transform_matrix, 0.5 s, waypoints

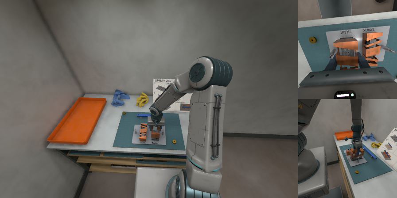R 431 118 896, 0 0 -100, 2 100 0, 58. Base. Camera 6 153 1593, 73 2 -69, 3 -100 0
matrix: -1.000 0.016 0.000 0.431 0.016 1.000 -0.003 0.118 0.000 -0.003 -1.000 0.896; gripper: 0.058
base: 0.000 0.000 0.000

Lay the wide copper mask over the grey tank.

matrix: -1.000 0.016 0.000 0.430 0.016 1.000 -0.003 0.118 0.000 -0.003 -1.000 0.859; gripper: 0.048
